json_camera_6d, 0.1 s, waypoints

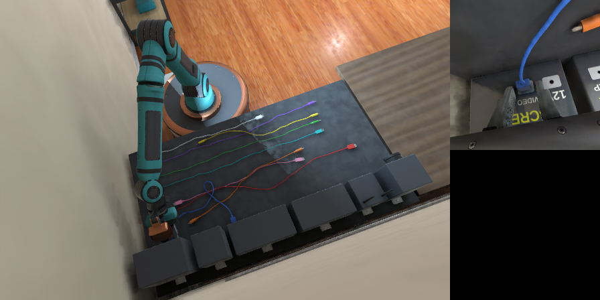R -204 345 1055, 31 90 30, 94 -33 3, 32. Camera 1133, -11 -38 -92
{"arm": {"position": [-0.204, 0.345, 1.055], "rotation": [-0.129, -0.277, 0.952, 0.943, -0.330, 0.032], "gripper": 0.032}}

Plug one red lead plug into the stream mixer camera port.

{"arm": {"position": [-0.211, 0.316, 1.030], "rotation": [-0.074, -0.288, 0.955, 0.967, -0.256, -0.002], "gripper": 0.032}}
